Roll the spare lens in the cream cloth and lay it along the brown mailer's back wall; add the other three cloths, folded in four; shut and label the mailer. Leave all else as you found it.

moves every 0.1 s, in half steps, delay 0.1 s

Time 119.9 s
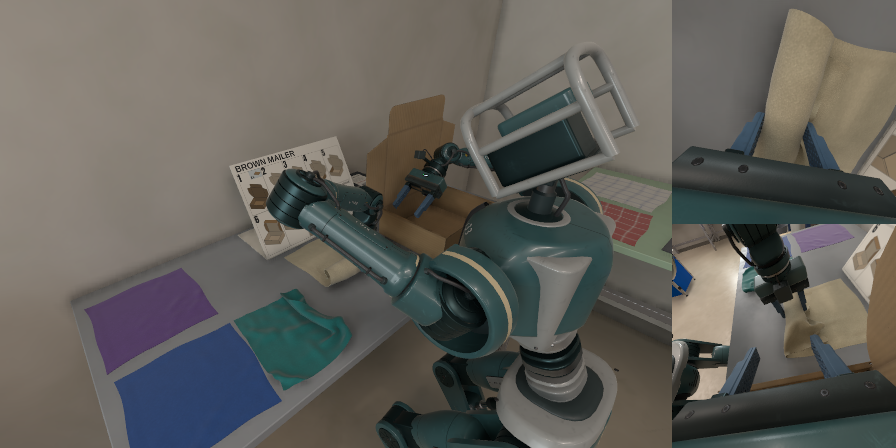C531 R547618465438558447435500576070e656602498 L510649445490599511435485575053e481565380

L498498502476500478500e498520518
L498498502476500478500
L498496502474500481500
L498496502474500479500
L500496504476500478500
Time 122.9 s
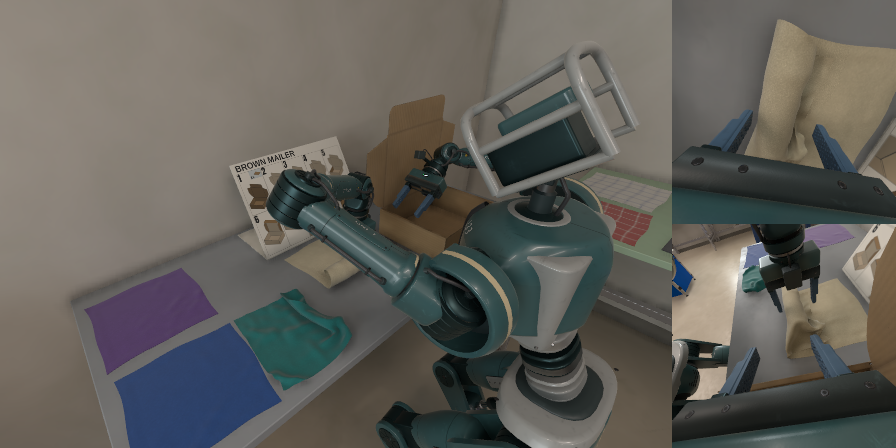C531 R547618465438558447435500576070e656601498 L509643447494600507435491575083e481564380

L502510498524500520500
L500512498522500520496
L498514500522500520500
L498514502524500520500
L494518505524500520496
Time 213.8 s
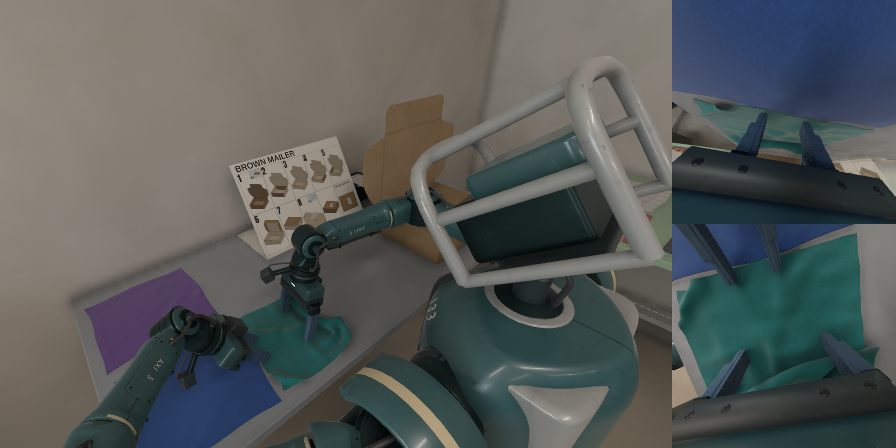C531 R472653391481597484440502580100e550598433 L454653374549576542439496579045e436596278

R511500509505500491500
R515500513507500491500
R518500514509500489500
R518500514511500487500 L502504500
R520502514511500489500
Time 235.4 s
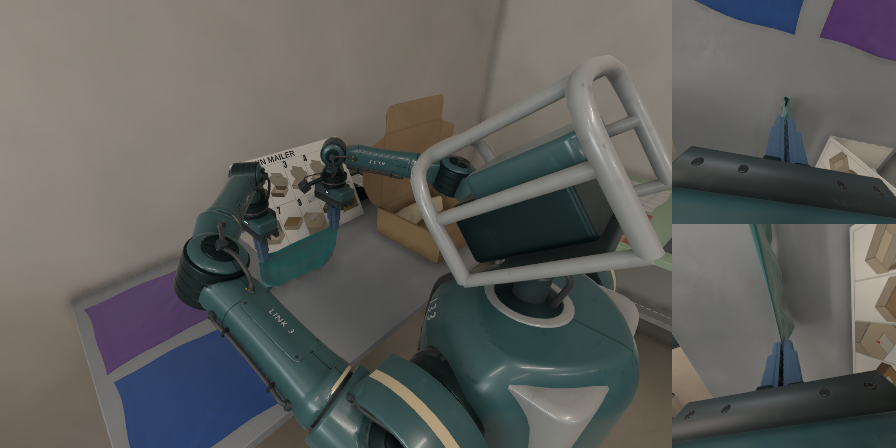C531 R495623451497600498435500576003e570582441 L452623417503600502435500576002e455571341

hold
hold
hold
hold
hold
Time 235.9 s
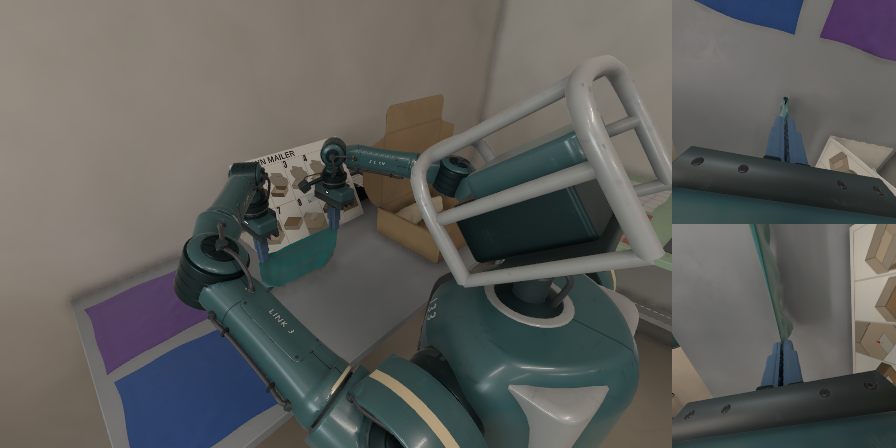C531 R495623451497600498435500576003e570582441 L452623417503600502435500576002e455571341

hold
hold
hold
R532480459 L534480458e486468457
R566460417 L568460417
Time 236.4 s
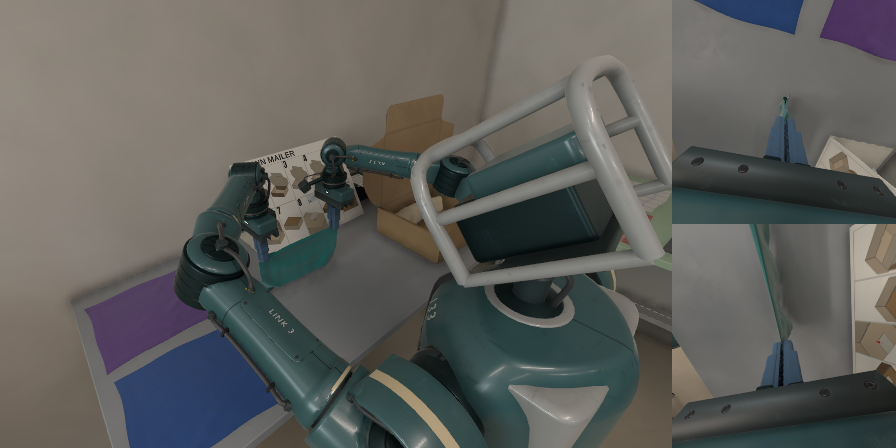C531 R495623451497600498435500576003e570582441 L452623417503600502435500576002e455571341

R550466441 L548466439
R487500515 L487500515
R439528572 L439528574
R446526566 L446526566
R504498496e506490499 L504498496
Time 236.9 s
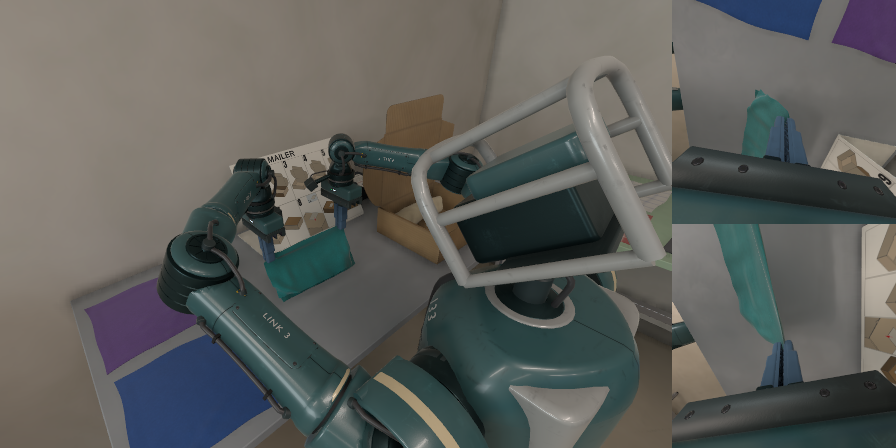C531 R497620448498600497435501576003e572581442 L455620414503600501435501576002e454569338

R554474436e558478514 L554476436
R563472425 L563472423
R513496487 L513494485e497488486
R455518553 L455518553e519520548
R432530579 L432530583
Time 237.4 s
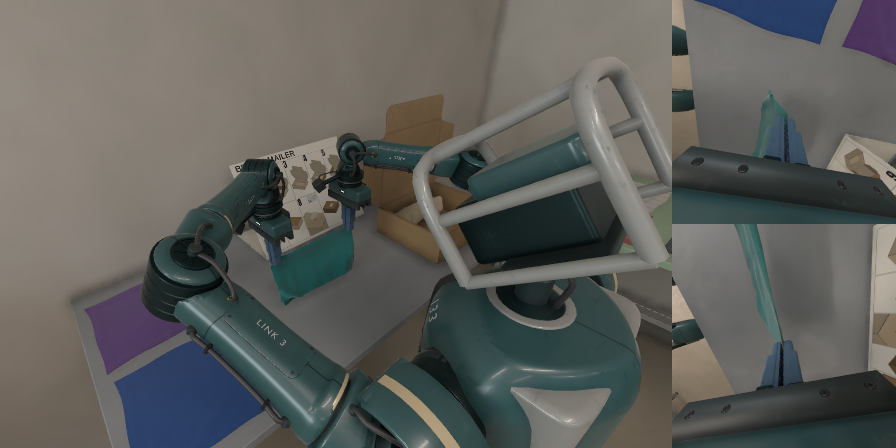C531 R503617441497600498435499576003e579579443 L461617407502600503435499576002e452565331

R473514531 L473514533
R532488461 L534488460
R559476430 L559476428
R516498482 L514498480
R455528555 L453528555
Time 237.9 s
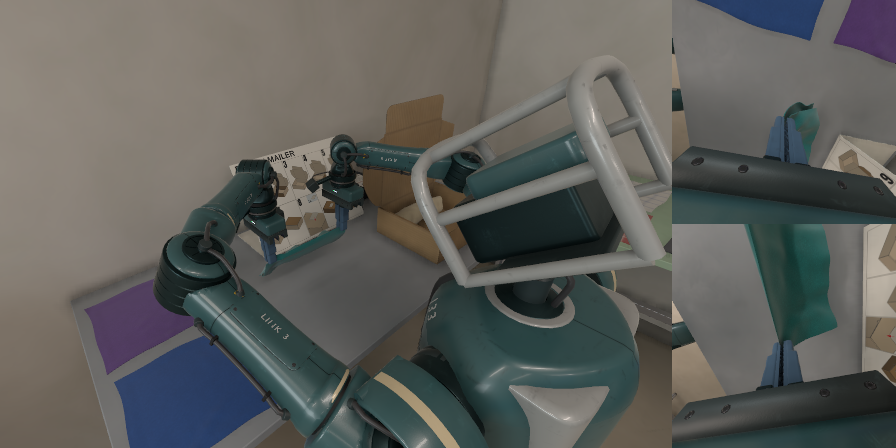C531 R502619442497600499435499576003e578580443 L460619408502600503435499576002e452566332

R448534564 L448534564
R479514526 L479514526
L498496502
hold
hold
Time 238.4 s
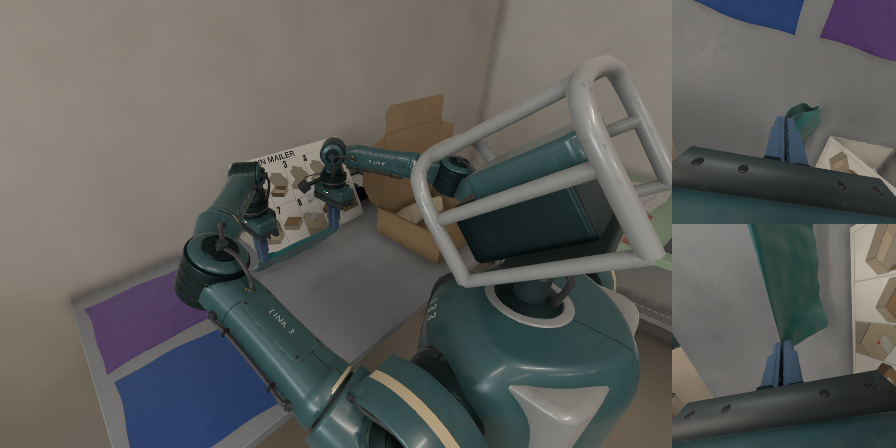C531 R495623451497600498435500576003e570582441 L452623417503600502435500576002e455571341

hold
hold
hold
hold
hold
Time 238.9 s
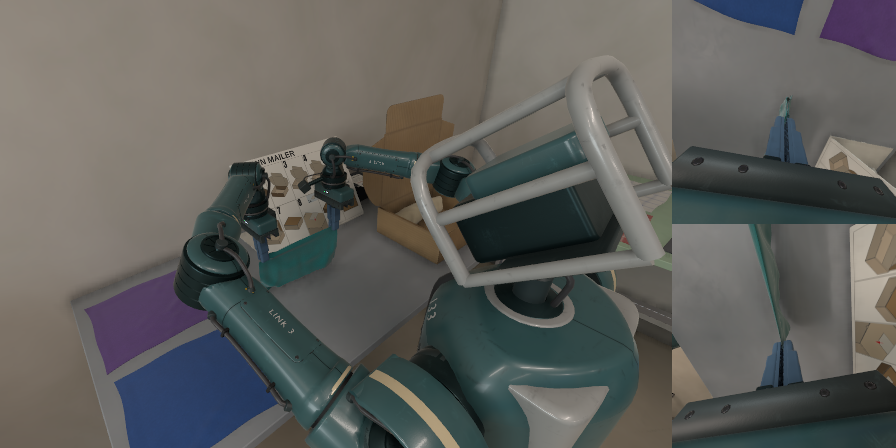C531 R495623451497600498435500576003e570582441 L452623417503600502435500576002e455571341

hold
hold
hold
hold
hold
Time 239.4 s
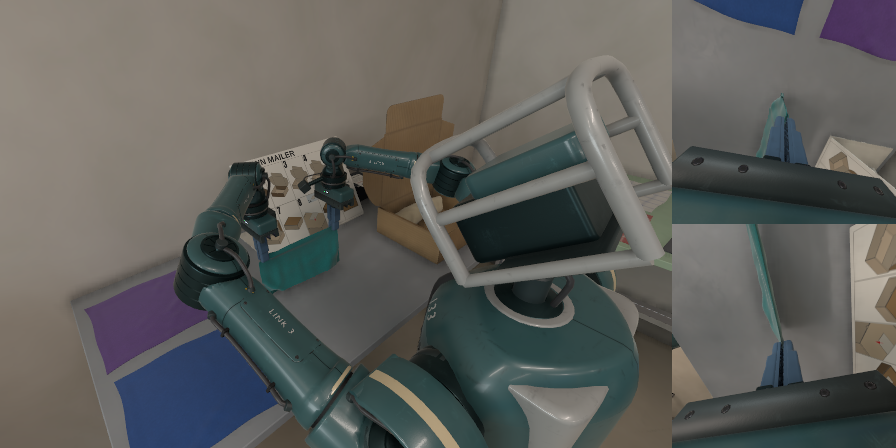C531 R495623451497600498435500576003e570582441 L452623417503600502435500576002e455571341

hold
hold
hold
hold
hold
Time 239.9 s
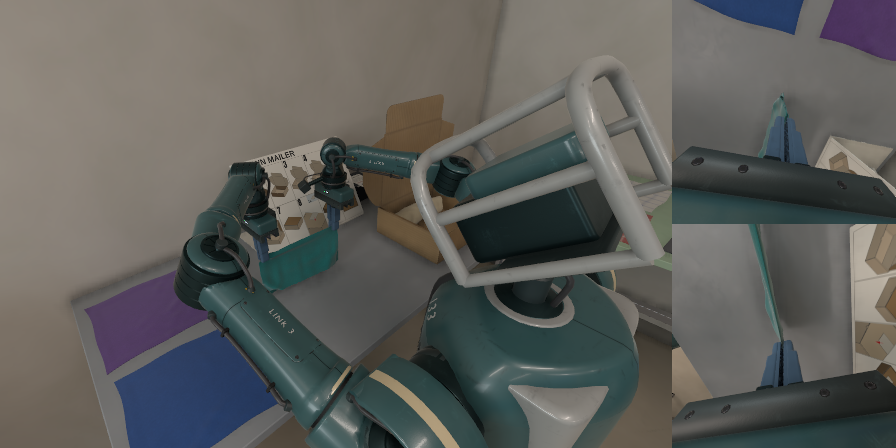C531 R495623451497600498435500576003e570582441 L452623417503600502435500576002e455571341

hold
hold
hold
hold
hold
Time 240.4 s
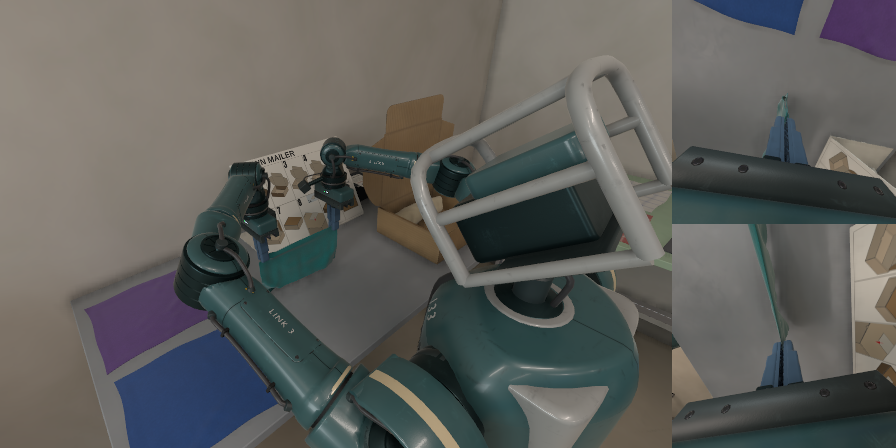C531 R495623451497600498435500576003e570582441 L452623417503600502435500576002e455571341

hold
hold
hold
hold
hold
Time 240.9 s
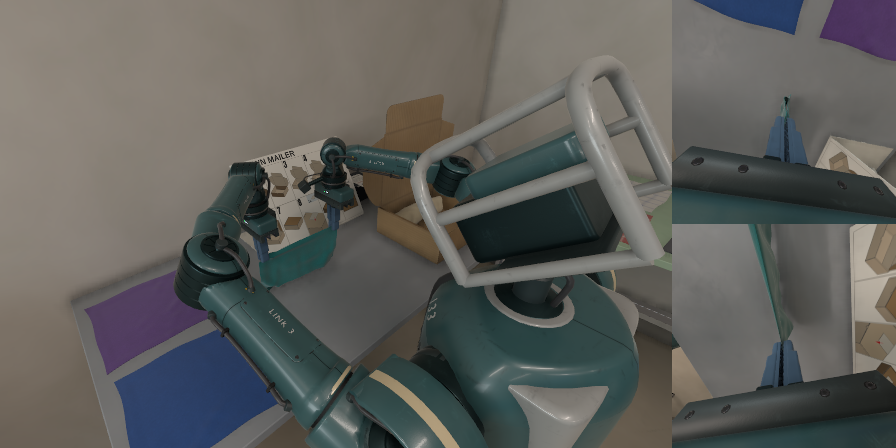C531 R495623451497600498435500576003e570582441 L452623417503600502435500576002e455571341

hold
hold
hold
hold
hold
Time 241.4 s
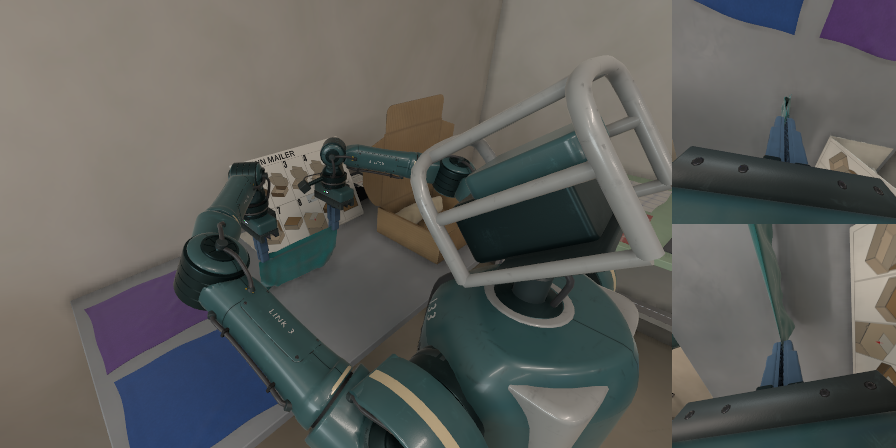C531 R495623451497600498435500576003e570582441 L452623417503600502435500576002e455571341

hold
hold
hold
hold
hold
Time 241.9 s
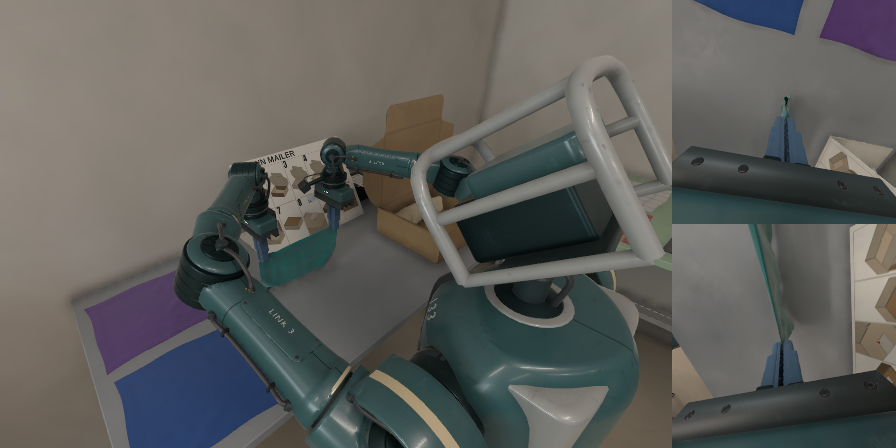C531 R495623451497600498435500576003e570582441 L452623417503600502435500576002e455571341

hold
hold
R504504496498500498500 L504504496498500498500
R507510491496500496500 L509510491496500496500
R513516485493500493500 L513518485493500495500
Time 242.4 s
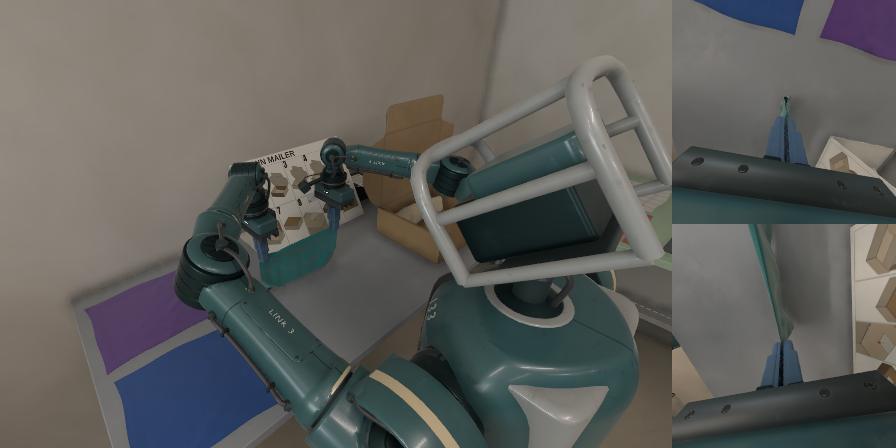C531 R495623450498600497435501576003e570582441 L452624417503600501435501576002e455572341

R518522478491500491500 L518522478491500493500
R522528476489500491500 L519526474489500489500
R523530474487500489500 L521530474487500487500e496510498
R522530476487498489500 L522532476487500489500
R520532476487498489500 L520530476487500489500
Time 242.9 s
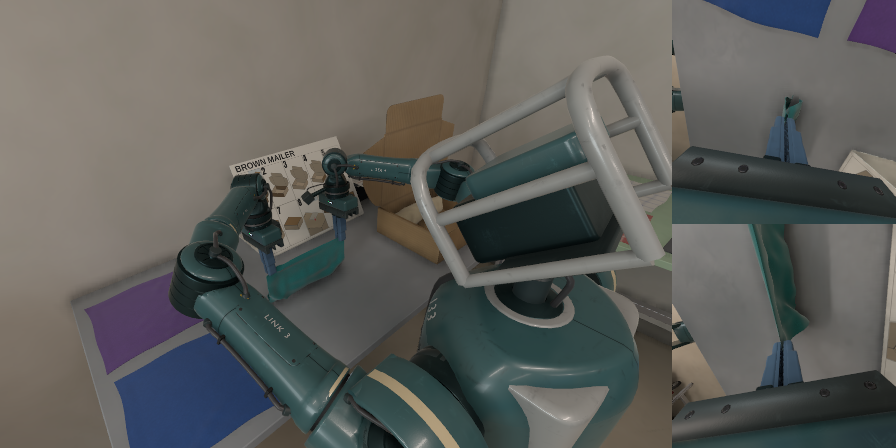C531 R500630445506599488436513575003e571586443 L457630411512599492435513575002e453574340

R520532476485500489500 L520530476487500489500
R518530476485502487500 L520532478487500489500
R520530478487500487500 L520530478485500489500
R518530478487500489500 L518528476485500487500
R518528478487500489500 L516528478487500487500
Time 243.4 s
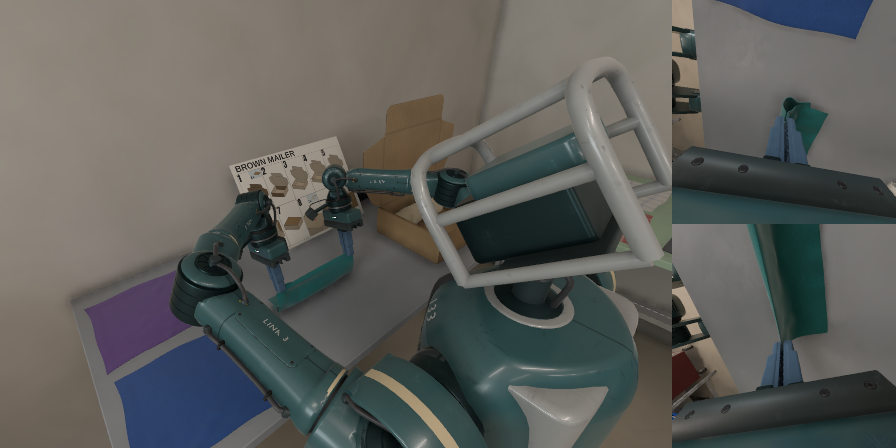C531 R506638438517596476438529572003e571592444 L463639404521596480438529573002e451579341

R518526478487500489500 L516528480487500489500
R516526480487500489500 L516526480487500489500
R518526480487500489500 L518524478487500489500
R518526478487500487500e498504498 L518524478487500489500
R518522478487500489500e496494498 L518524478487500489500
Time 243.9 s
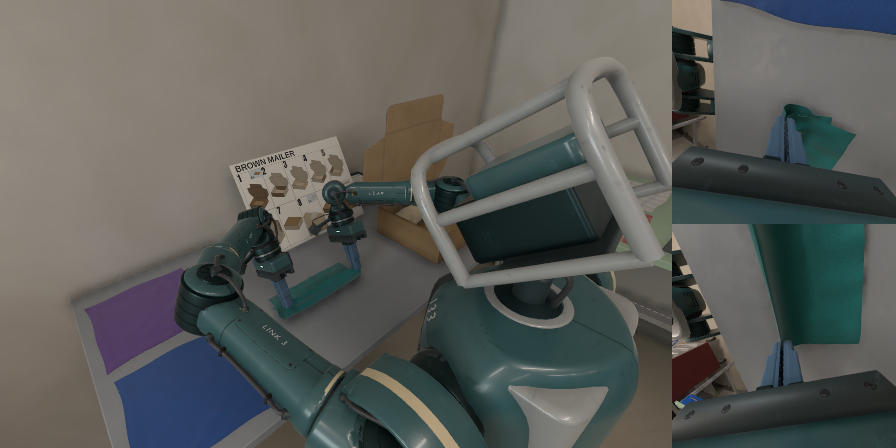C531 R511646433526590464441544568003e571597444 L468646399532589468442545568002e450585342

R516518480489500491500 L518520480489500489500e498516502
R516512482489500491500 L516514482489500491500
R513510487491500493500 L513508487491500495500
R507508491496500496500 L507508489494500497500
R504504496498500498500
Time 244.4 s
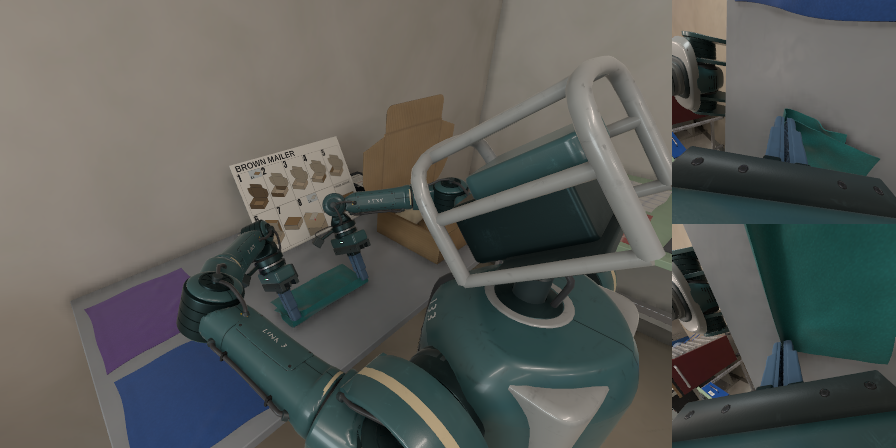C531 R515651428534583455446556563003e571598444 L472651394539583459446556563002e450589343

R502500498 L502500498
hold
hold
R502494498502500502500 L502494498502500500500
R505488493504500504500 L505486493504500504500
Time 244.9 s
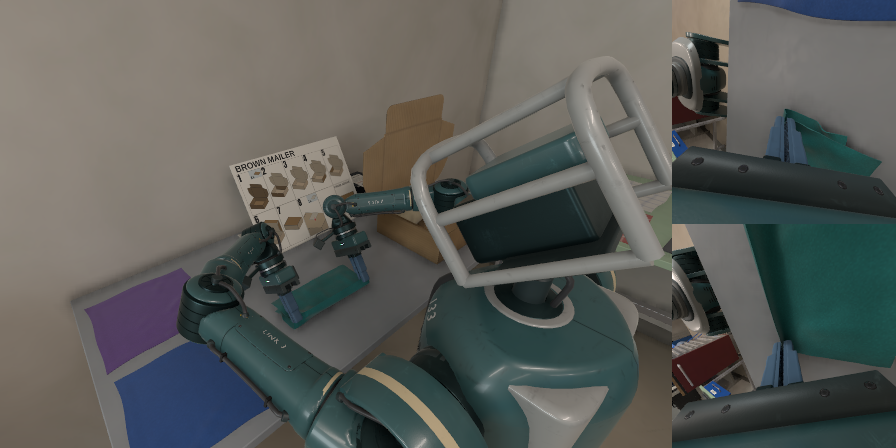C531 R515651427535582454446557562003e571598444 L473651393540582458446557562002e450590342

R509478489507500505500 L509478489509500507500
R511470487509500507500 L511472487511500507500
R514464482511500511500 L512464483511500509500
R516462480513500511500 L516460480511500511500
R514460482513500511500 L516460480513500511500
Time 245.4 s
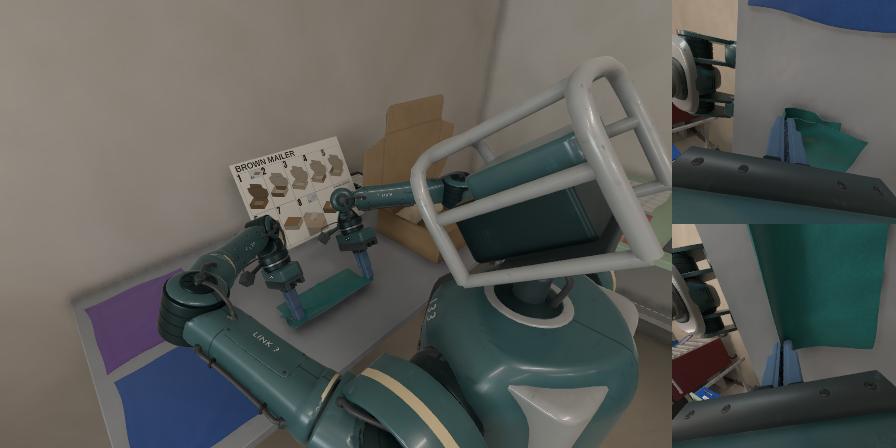C531 R518645424529587461443549566003e578593446 L475645390534587465443549566002e447583336

R513462485513500511500 L514462482513500511500
R513464485513500511500 L513464485513500511500
R513464485513500513500 L513466487513500513500
R511464485513500513500 L511466487515500513500e501462470
R511466487513500511500 L511464485515500511500
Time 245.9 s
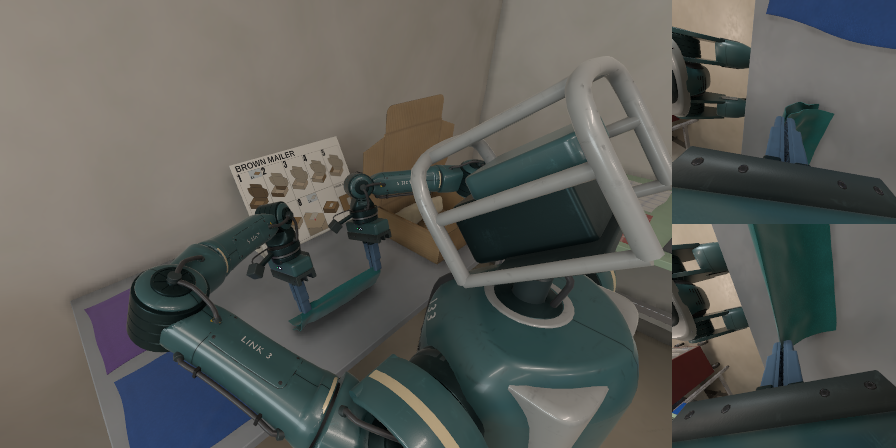C531 R522634419519595473438532572003e586586447 L479634385524594477438533572002e445573326

R511466487513500511500 L511466485513500511500
R511464487513500511500 L513466487513500511500
R511468487513500511500 L511468487513500511500
R509474489513500511500 L509474489513500511500
R502488498511500509500 L502490498509500509500
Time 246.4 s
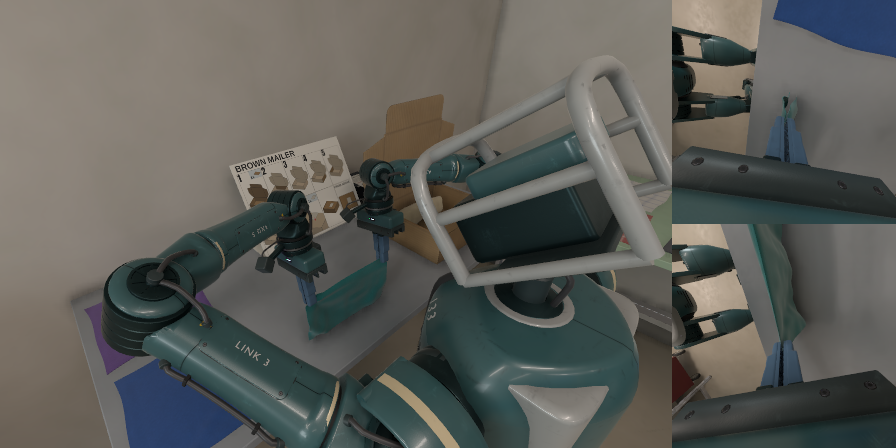C531 R525625415508599486435516575003e593580446 L483625381513599491436516575002e446565318

R495504507 L495504507
R486522518498500498500 L486520518498500498500
R479532526493500495500 L479532526495500494500
R477536528491500493500 L475536529493500493500
R477536528491500493500 L477536528491500493500
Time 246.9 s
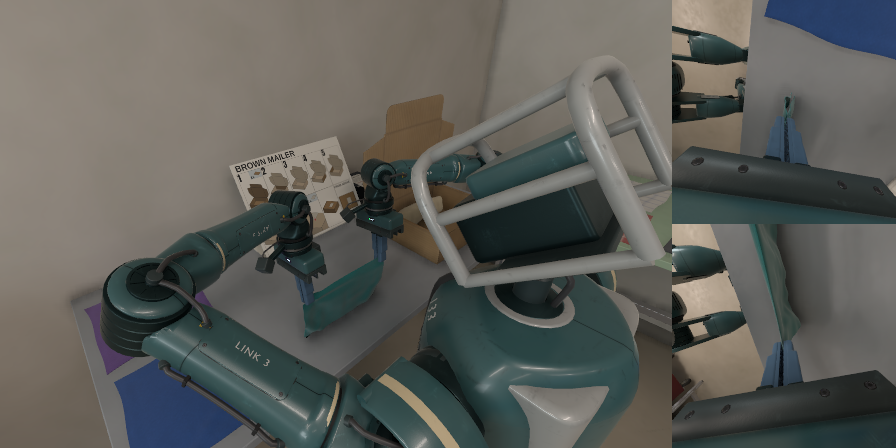C531 R523627418506599488435513575003e592581446 L480627384511599493435513575002e445566319

R479538526493500493500 L479536526491500493500
R479538526493500493500 L477538526491500493500e505522532
R479536528491500493500 L477538526491500493500
R479536528491500493500 L479536528491500493500
R479536526491500493500 L479534526491500493500
